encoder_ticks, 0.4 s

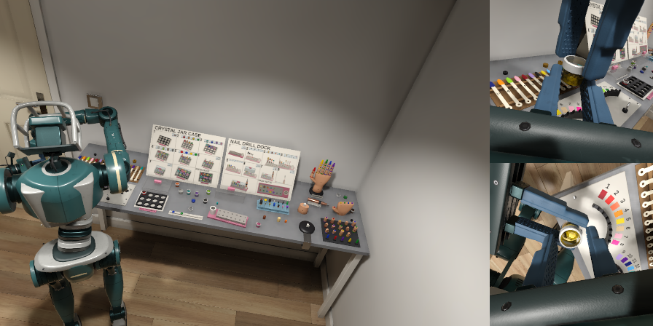R joints 109 4 -92 93 -71 88 -143, 373 67 218, 0 0 -100, 78 -63 0, 33. L joints 48 68 -74 127 3 19 60, 375 67 187, 26 -97 1, -97 -26 1, 23. Torso joints 334. Base. Camera -1126 -121 1369, 66 -41 -63, -41 -90 16
3285,2095,999,3105,1235,3054,419,33,2590,2824,1211,3489,2087,2268,2729,23,334,0,0,2048

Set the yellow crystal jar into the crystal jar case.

3291,2094,992,3104,1240,3050,386,33,2590,2824,1211,3490,2087,2268,2729,0,334,0,0,2048
